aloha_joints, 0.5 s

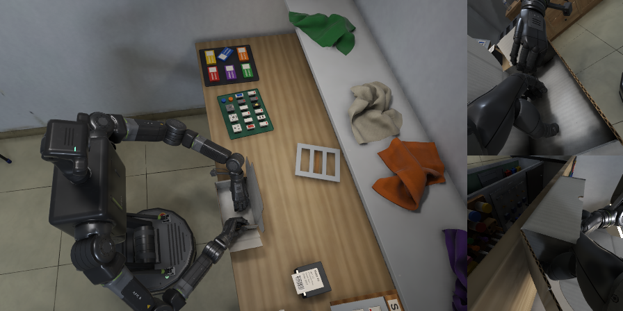R joints 28 39 -57 91 43 -13 -68, 522 -120 833, 85 1 -53, -2 100 0, 0, tips 13 41 124, 21 54 125, 3 53 125, -13 52 121, -28 49 109. L joints 52 15 -62 59 84 -62 -61, 506 14 825, -1 -2 -100, -4 100 -2, 65, tips 15 -7 124, 22 -89 125, 4 -86 125, -13 -87 122, -28 -89 109. Torso joints 375. Base. Camera 363 -472 2234, 11 46 -88, 98 -17 3
[0.906, 0.260, -1.082, 1.023, 1.466, -1.078, -1.070, 0.68, 0.015, -0.007, 0.124, 0.022, -0.089, 0.125, 0.004, -0.086, 0.125, -0.013, -0.087, 0.122, -0.028, -0.089, 0.109, 0.483, 0.681, -1.003, 1.590, 0.754, -0.226, -1.181, 0.00, 0.013, 0.041, 0.124, 0.021, 0.054, 0.125, 0.003, 0.053, 0.125, -0.013, 0.052, 0.121, -0.028, 0.049, 0.109, 0.375, 0.000, 0.000, 0.000]

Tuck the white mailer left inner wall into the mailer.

[0.887, 0.235, -1.078, 0.963, 1.468, -1.057, -1.126, 0.77, 0.015, -0.003, 0.124, 0.021, -0.091, 0.125, 0.004, -0.090, 0.125, -0.013, -0.091, 0.122, -0.027, -0.091, 0.109, 0.489, 0.691, -0.985, 1.625, 0.757, -0.275, -1.164, 0.02, 0.014, 0.039, 0.124, 0.022, 0.056, 0.125, 0.003, 0.055, 0.125, -0.013, 0.055, 0.122, -0.028, 0.051, 0.109, 0.375, 0.000, 0.000, 0.000]
